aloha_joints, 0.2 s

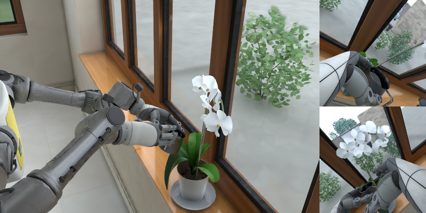R joints -13 107 33 127 -108 41 -55, 535 -295 1081, 54 71 -46, 76 -64 -9, 104, tips 9 -10 133, 25 112 135, 7 113 135, -11 113 131. L joints 68 9 -52 105 26 -79 141, 619 -253 992, 11 -90 -42, -89 -28 35, 66, tips 12 -10 134, 25 -90 135, 7 -93 135, -11 -93 131. Torso joints 568. Camera 231 -1024 1617, 35 79 -51, 91 -40 0
[1.187, 0.161, -0.914, 1.824, 0.454, -1.381, 2.463, 0.64, 0.012, -0.010, 0.134, 0.025, -0.090, 0.135, 0.007, -0.093, 0.135, -0.011, -0.093, 0.131, -0.229, 1.862, 0.568, 2.215, -1.882, 0.717, -0.963, 1.00, 0.009, -0.010, 0.133, 0.025, 0.112, 0.135, 0.007, 0.113, 0.135, -0.011, 0.113, 0.131, 0.568]

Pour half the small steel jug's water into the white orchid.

[1.199, 0.154, -0.898, 1.799, 0.502, -1.393, 2.454, 0.49, 0.012, -0.033, 0.131, 0.024, -0.078, 0.134, 0.006, -0.087, 0.134, -0.011, -0.090, 0.131, -0.229, 1.861, 0.568, 2.215, -1.882, 0.717, -0.963, 1.00, 0.009, -0.010, 0.133, 0.025, 0.112, 0.135, 0.007, 0.113, 0.135, -0.011, 0.113, 0.131, 0.568]
